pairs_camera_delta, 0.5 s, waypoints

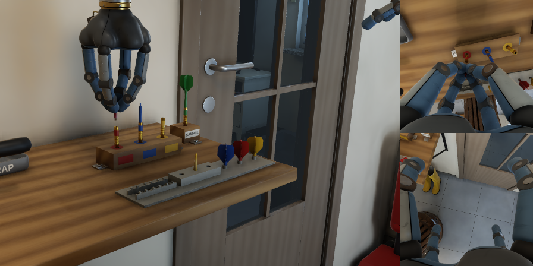R 440 -191 1130, -54 61 57, 84 33 44, 195, tips 0 -110 179, 109 0 179, 0 109 179, -109 0 179. L -164 -60 1031, -4 96 28, 21 -27 94, 0, tips 0 8 178, 10 0 179, 0 -11 179, -9 0 179. Base. Camera 363, 4 -96 -28

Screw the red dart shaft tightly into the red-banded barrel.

R: position x=+0 y=+0 z=+0 rotation rx=+0.0 ry=+0.0 rz=+0.0 thumb thumb_x=+0 thumb_y=+0 thumb_z=+0 middle middle_x=+0 middle_y=+0 middle_z=+0 | L: position x=-1 y=+12 z=+5 rotation rx=-0.1 ry=-0.1 rz=+0.5 thumb thumb_x=+0 thumb_y=-18 thumb_z=-12 index index_x=-28 index_y=-1 index_z=-20 middle middle_x=+0 middle_y=+29 middle_z=-21 ring ring_x=+29 ring_y=+0 ring_z=-21 | base forward=+0 left=+0 turn_left=+0.0
